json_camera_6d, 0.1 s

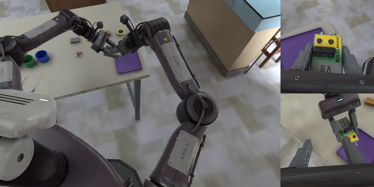R -106 -211 812, -64 1 77, 52 -73 44, 56. L -136 -225 964, 75 47 46, -22 84 -50, 50. Camera 859, 1 -51 -86
{"right": {"position": [-0.106, -0.211, 0.812], "rotation": [-0.571, -0.682, -0.458, 0.520, -0.732, 0.441], "gripper": 0.056}, "left": {"position": [-0.136, -0.225, 0.964], "rotation": [0.621, -0.271, -0.735, -0.218, 0.841, -0.495], "gripper": 0.050}}

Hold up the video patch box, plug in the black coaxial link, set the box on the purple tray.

{"right": {"position": [-0.096, -0.210, 0.802], "rotation": [-0.572, -0.681, -0.457, 0.516, -0.732, 0.445], "gripper": 0.056}, "left": {"position": [-0.111, -0.237, 0.987], "rotation": [0.610, -0.353, -0.709, -0.081, 0.863, -0.499], "gripper": 0.040}}
